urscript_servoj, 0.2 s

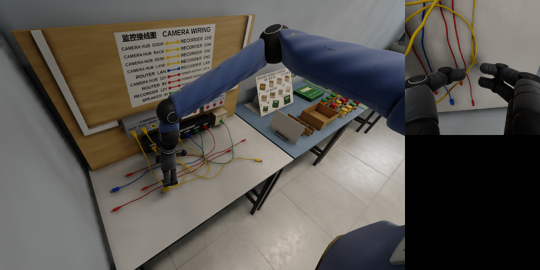R joints 88 26 -116 100 -57 -6 2, 727 -53 99, 3 12 -99, -94 34 1, 24, tips 0 -24 158, 15 23 160, -15 23 160. Torso joints 877. Base. Camera 288 185 822, 51 -53 -68, -68 -73 6
servoj([1.5432, 0.4561, -2.0330, 1.7417, -0.9861, -0.1008, 0.0339])
rq_move(215)
set_thumb([0.000, -0.024, 0.158])
set_index([0.015, 0.023, 0.160])
set_middle([-0.015, 0.023, 0.160])
set_torso([0.877])
set_base([0.000, 0.000, 0.0000])

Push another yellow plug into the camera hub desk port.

servoj([1.5294, 0.4424, -2.0739, 1.7163, -0.9310, -0.0987, -0.1024])
set_index([0.015, 0.022, 0.160])
set_torso([0.873])
set_base([0.000, 0.000, 0.0002])
